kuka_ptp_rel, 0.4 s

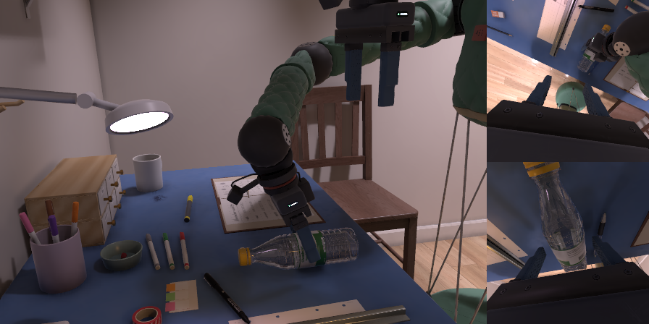R joints 77 -9 -95 57 99 -87 66, 749 321 48, -34 1 -94, -1 -100 -1, 90. L joints 86 69 -77 114 92 -99 -121, 682 416 325, 0 0 -100, 24 -97 0, 61. Torso joints 654. Camera 950 974 409, -14 -95 -29, -99 16 -4

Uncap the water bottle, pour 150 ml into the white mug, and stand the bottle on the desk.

R: PTP_REL {A1 -1.45, A2 -0.05, A3 -0.61, A4 0.10, A5 -0.93, A6 0.99, A7 0.14}
R: GRIP(49.8)
